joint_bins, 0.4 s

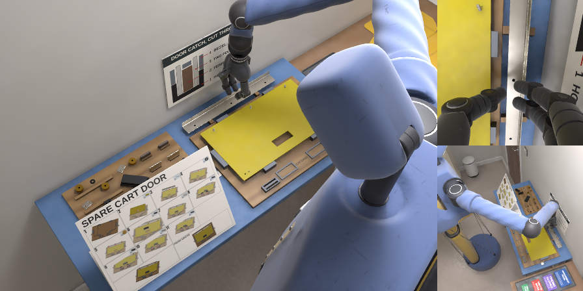R joints 90 65 -118 96 -60 -6 135, 696 -569 78, 6 -2 -100, 97 -25 6, 10, tips 0 -17 177, 15 15 178, -15 15 178. Torso joints 915. Base. Camera 17 407 1402, 36 -46 -81, -79 -62 1

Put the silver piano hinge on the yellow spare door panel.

134 128 120 130 134 125 129 17 128 128 128 128 128 128 128 128 128 123 128 128 128
